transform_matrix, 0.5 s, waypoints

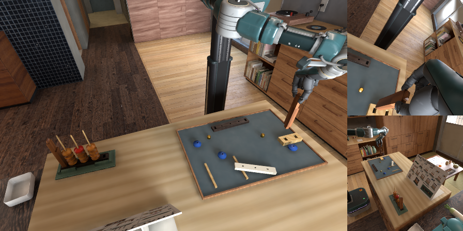R 554 -58 1036, 2 0 -100, -96 29 -2, 11, tips 15 28 124, 15 64 125, 7 44 64, -10 41 57, -21 40 52. Base. Camera 963 -624 1444, -74 20 -64, 31 95 -6
matrix: -0.289 -0.957 0.018 0.554 -0.957 0.289 0.003 -0.058 -0.008 -0.016 -1.000 1.036; gripper: 0.011; thumb: 0.015 0.028 0.124; index: 0.015 0.064 0.125; middle: 0.007 0.044 0.064; ring: -0.010 0.041 0.057; little: -0.021 0.040 0.052
base: 0.000 0.000 0.000

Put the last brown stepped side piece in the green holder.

matrix: -0.634 -0.774 0.012 0.528 -0.774 0.634 0.002 -0.100 -0.009 -0.007 -1.000 1.108; gripper: 0.000; thumb: 0.016 0.034 0.122; index: 0.016 0.057 0.123; middle: 0.007 0.045 0.064; ring: -0.010 0.043 0.056; little: -0.021 0.041 0.051
